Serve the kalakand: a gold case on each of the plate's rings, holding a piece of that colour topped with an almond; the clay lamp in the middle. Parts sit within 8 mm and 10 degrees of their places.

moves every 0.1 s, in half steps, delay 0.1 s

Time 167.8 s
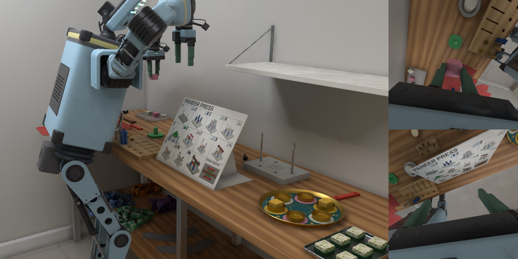C514 R492538666501600500543500410110e464501596 L450566790500600500427500432033e401532846

hold
L500500500500498500500
hold
hold
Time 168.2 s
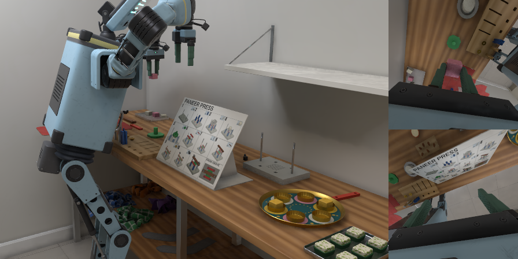C514 R492537666501600500543500410110e464501596 L450566789500600500427500431033e402532846

hold
B500499500
B500497499
B500495498
B500493498
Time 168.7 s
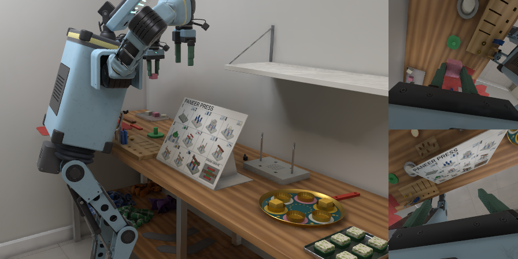C514 R492537666501600500542500409110e464501595 L450566788500600500427500431033e402532845

B500491498
B500489497
B500487496
B501485496
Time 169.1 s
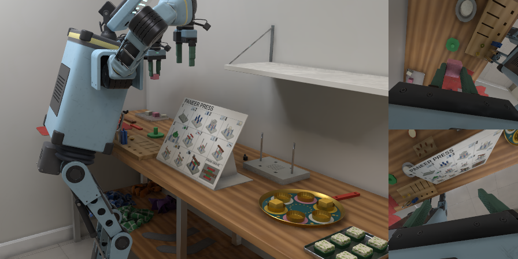C514 R493537661501600500542500409110e465501590 L453566784500600500427500432033e406532840

B501483495
B500482494
B500480494
B500478494
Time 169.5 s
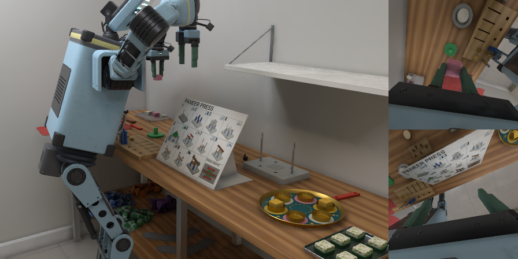C514 R496537652501600500540500408110e467501582 L457566776500600500426500433033e411532833

B501476493
B501475493
B500473492
B500472492
